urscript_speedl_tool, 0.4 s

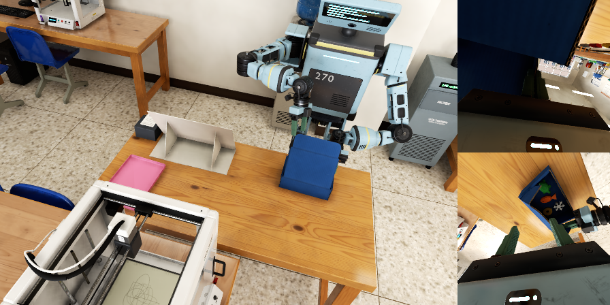R 369 926 1131, 6 95 -30, 71 17 69, 64. L 560 1098 1057, -27 16 -95, 96 3 -27, 2. Base. Camera 1219, 4 69 72, 100 -6 0

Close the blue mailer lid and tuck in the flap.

speedl(in_tool([-0.171, -0.014, 0.038, -0.50, 0.48, -0.93]), a=5) # right
rq_move(94) # right
speedl(in_tool([0.000, 0.000, 0.000, 0.00, 0.00, 0.00]), a=5) # left
rq_move(246) # left
set_base([0.000, 0.000, 0.000])
